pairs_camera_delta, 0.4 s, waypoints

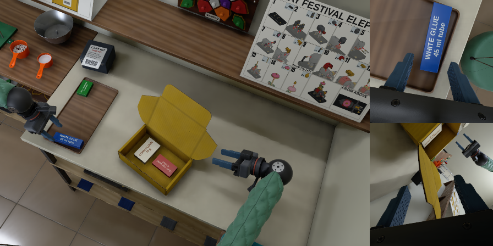R 125 120 1205, -87 -21 44, -49 34 -80, 66. L -500 33 1311, 29 53 80, -28 84 -46, 53. Camera 1281, 8 -46 -89

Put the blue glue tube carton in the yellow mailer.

R: position x=+1 y=+0 z=+1 rotation rx=+0.1 ry=-0.1 rz=+0.0 | L: position x=+36 y=+28 z=+29 rotation rx=+0.1 ry=-0.1 rz=+0.0
